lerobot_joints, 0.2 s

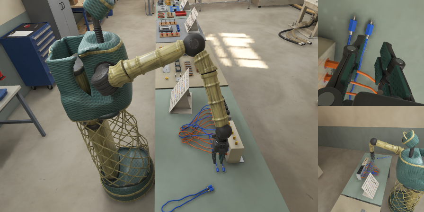R joints 114 0 -33 99 56 -32 31, 682 -514 97, -3 -7 -100, -99 11 2, 28. Torso joints 835. Base. Camera 307 -1196 1141, 4 76 -65, 99 -10 -5
{"j1.pos": 113.6, "j2.pos": -0.3, "j3.pos": -32.6, "j4.pos": 98.8, "j5.pos": 55.7, "j6.pos": -31.6, "j7.pos": 30.8, "grip.pos": 25, "t1.pos": 835.1, "forward.pos": 0.0, "left.pos": 0.0, "turn_left.pos": 0.0}

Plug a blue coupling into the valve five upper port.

{"j1.pos": 110.4, "j2.pos": 1.5, "j3.pos": -30.8, "j4.pos": 96.1, "j5.pos": 56.4, "j6.pos": -29.4, "j7.pos": 30.4, "grip.pos": 25, "t1.pos": 835.2, "forward.pos": -0.1, "left.pos": 0.0, "turn_left.pos": 0.0}
